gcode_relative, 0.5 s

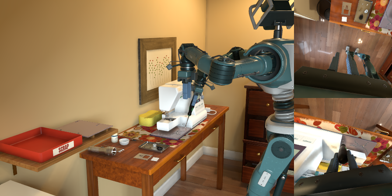R 510 -138 952, 30 -3 -95, -43 89 -16, 25. L 356 328 1098, 0 0 -100, -1 -100 0, 23. Base. Camera -177 1588 1382, 50 -84 -21, -86 -51 -2

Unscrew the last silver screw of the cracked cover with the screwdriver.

T1 G91 G1 X0.2 Y-0.8 Z0.0 A-14.1 B8.8 C54.9 S0.3
